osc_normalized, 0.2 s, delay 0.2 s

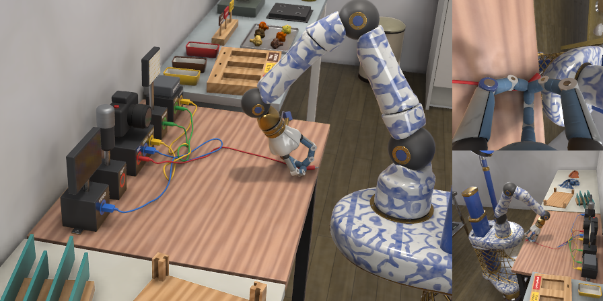R 324 -78 7, -52 -29 -81, -77 57 29, 1, tips 0 -7 133, 5 5 130, -9 8 133. Base. Camera 135 1695 989, 20 -86 -47, -97 -24 3

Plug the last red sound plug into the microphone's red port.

[0.000, 0.000, 0.021, 0.000, 0.000, 0.000, 1.00, 0.000, 0.000, 0.000, 0.000, 0.000, 0.000, 0.000, 0.000, 0.000, 0.000, 0.000, 0.000]
